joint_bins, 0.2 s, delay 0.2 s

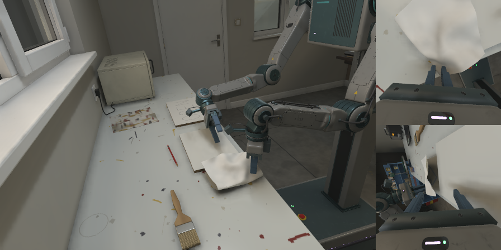R joints 38 -13 49 50 -82 3, 693 90 78, 0 87 -50, 0 -50 -87, 76. L joints 28 7 80 7 -105 -33, 642 304 48, 5 0 -100, -52 -85 -3, 14. Torso joints 915. Camera 949 892 565, -15 -88 -45, -97 22 -11

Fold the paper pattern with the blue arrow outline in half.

128 128 128 128 128 128 176 127 129 127 129 130 128 32 128
